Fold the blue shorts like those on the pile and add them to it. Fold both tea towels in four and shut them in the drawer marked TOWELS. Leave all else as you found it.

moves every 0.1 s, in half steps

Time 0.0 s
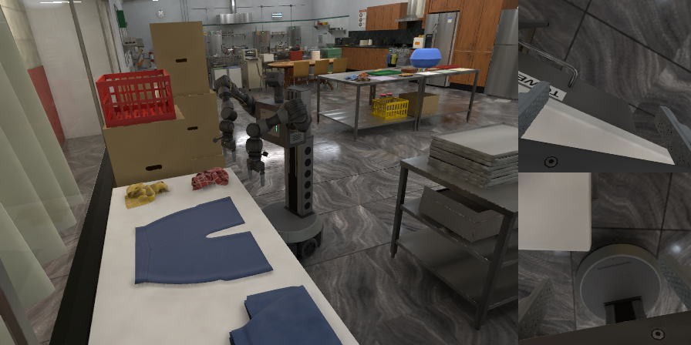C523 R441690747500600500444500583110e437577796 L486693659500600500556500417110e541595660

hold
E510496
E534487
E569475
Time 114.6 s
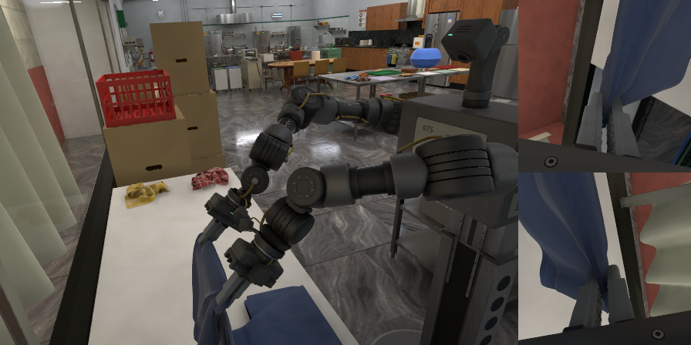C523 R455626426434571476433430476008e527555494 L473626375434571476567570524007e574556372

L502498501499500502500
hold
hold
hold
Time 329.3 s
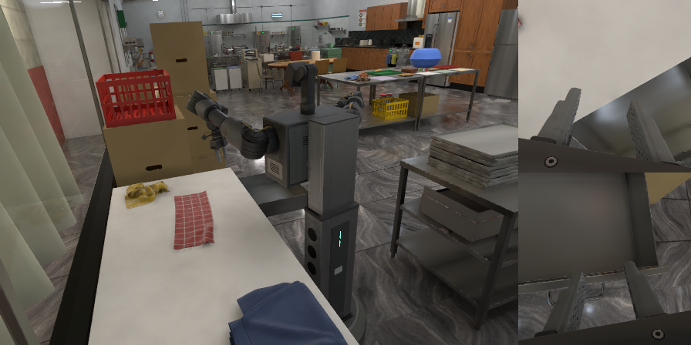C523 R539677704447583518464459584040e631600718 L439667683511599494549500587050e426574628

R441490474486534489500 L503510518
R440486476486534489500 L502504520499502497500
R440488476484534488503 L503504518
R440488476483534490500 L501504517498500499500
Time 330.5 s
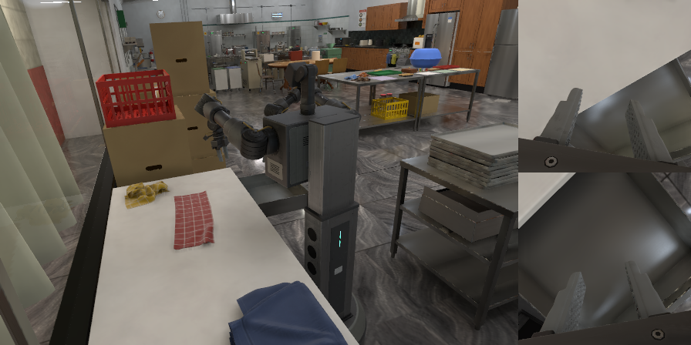C523 R496671688478596515522490597043e558577710 L440670692514599492550500587047e434579637

R404494466485532491503 L501504510
R401496467485534491500e409512441 L501502510
R404496466486530492500e414512437 L502500508
R413498470488526493500e423512438 L501500505501502498500
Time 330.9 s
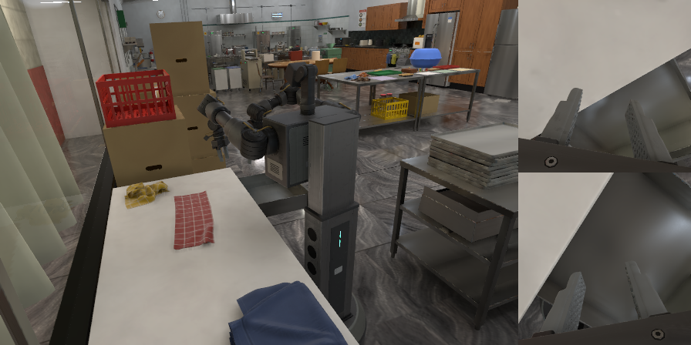C523 R478671681487599509542497591043e541579699 L440670694514599491550500586047e437581639

R433500476490520494500
R449500484493516496500 L501500503
R468500491497510498500
hold
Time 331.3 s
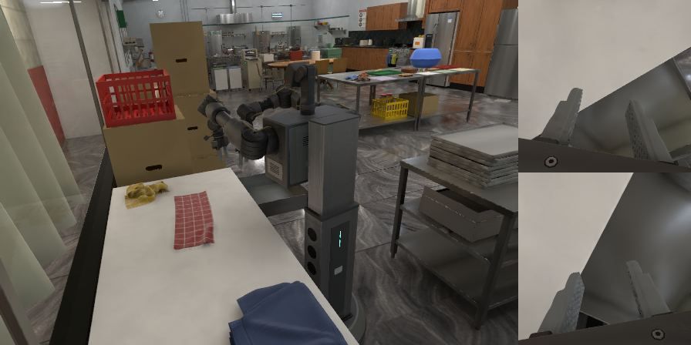C523 R468671678491599505550500586046e531582690 L440670695515599492551500586047e437581639

hold
hold
hold
hold
hold
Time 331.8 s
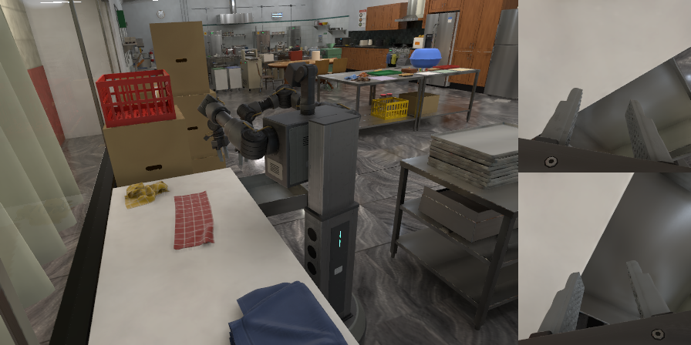C523 R468671678491599505550500586046e531582690 L440670695515599492551500586047e437581639

B500500503
B500500511
B500500523
R497500498 L497500498 B500500535
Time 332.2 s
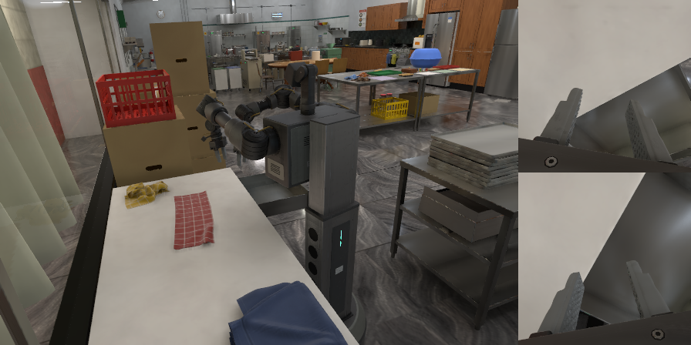C523 R465671675490599505547500588046e528582689 L436670690515599492547500588047e435581636

B500500547
B500500558
R500500497 L498500496500498500500 B500500566
R500498497 B500500573
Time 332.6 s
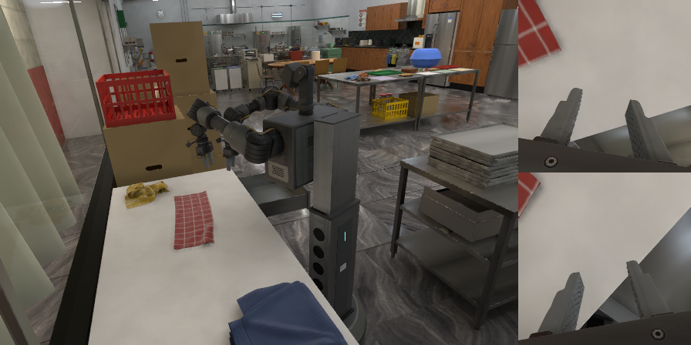C523 R450671659490599503531500595046e511582684 L419671669516599495531500595047e428581617

B500500578
B500500582
B500500583
B500500582
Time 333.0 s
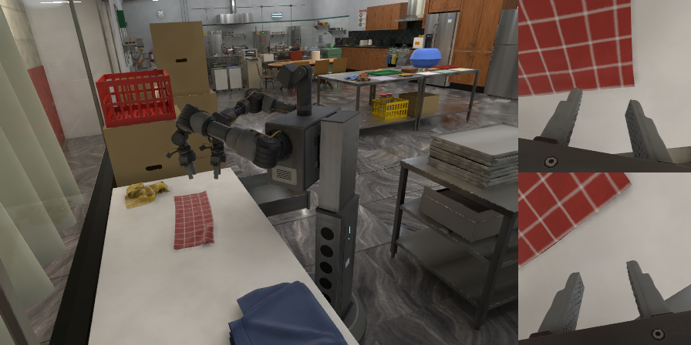C523 R434671633490599501509500600046e489582672 L402671635517599499508500600047e423581588

B500500581
B500500576
B500500568
B500500560
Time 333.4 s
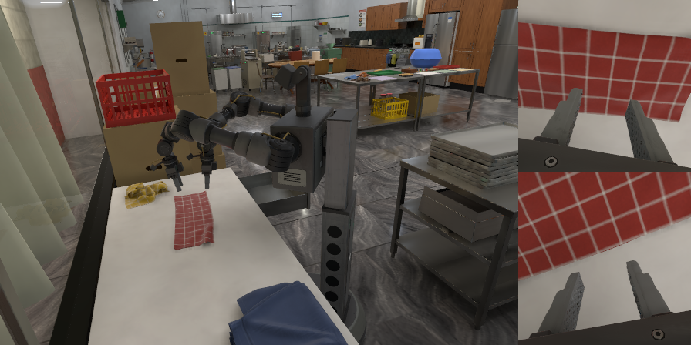C523 R426670606490599499488500599046e471582655 L394671602517599503487500599047e425581559

B500500551
B500500541
R501500502 L501498504 B500500528
R501500504 B500500516
